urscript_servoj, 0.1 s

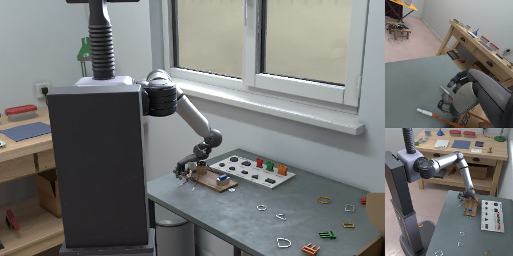R joints 93 -7 -41 106 -81 83 23, 322 -226 27, -26 14 -96, 48 88 0, 8, tips 14 25 90, 15 54 92, 5 36 62, -8 34 55. Torso joints 827. Base. Camera -1234 -214 742, 95 -3 -31, -4 -100 -2
servoj([1.6168, -0.1157, -0.7193, 1.8451, -1.4088, 1.4443, 0.3928])
rq_move(229)
set_thumb([0.014, 0.025, 0.090])
set_index([0.015, 0.054, 0.092])
set_middle([0.005, 0.036, 0.062])
set_ring([-0.008, 0.034, 0.055])
set_torso([0.827])
set_base([0.000, 0.000, 0.0000])

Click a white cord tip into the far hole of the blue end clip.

servoj([1.5701, -0.0739, -0.7944, 1.7806, -1.5106, 1.4957, 0.2673])
rq_move(230)
set_thumb([0.014, 0.024, 0.090])
set_ring([-0.008, 0.034, 0.054])
set_base([0.000, 0.000, 0.0001])
